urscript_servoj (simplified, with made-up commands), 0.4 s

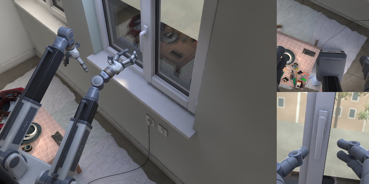R joints -8 108 93 -78 -25 150, 763 -179 1254, 93 -30 19, -33 -92 19, 50, tips 0 -34 146, 12 33 147, -12 33 147. L joints 0 114 274 0 -114 90, 684 170 1090, 0 0 -100, 0 -100 0, 126, tips 0 75 145, 12 -74 147, -12 -74 147. Torso joints 539. Camera -146 -728 2147, 57 33 -75, 45 -89 -5
right: servoj([-0.1313, 1.8867, 0.093, -1.3564, -0.4433, 2.6213])
right: rq_move(154)
right: set_thumb([0.000, -0.034, 0.146])
right: set_index([0.012, 0.033, 0.147])
right: set_middle([-0.012, 0.033, 0.147])
left: servoj([-0.0003, 1.9960, 0.274, 0.0004, -1.9969, 1.5712])
left: rq_move(0)
left: set_thumb([0.000, 0.075, 0.145])
left: set_index([0.012, -0.074, 0.147])
left: set_middle([-0.012, -0.074, 0.147])
set_torso([0.539])

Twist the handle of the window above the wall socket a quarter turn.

right: servoj([-0.0935, 1.8608, 0.090, -1.4782, -0.3392, 2.9121])
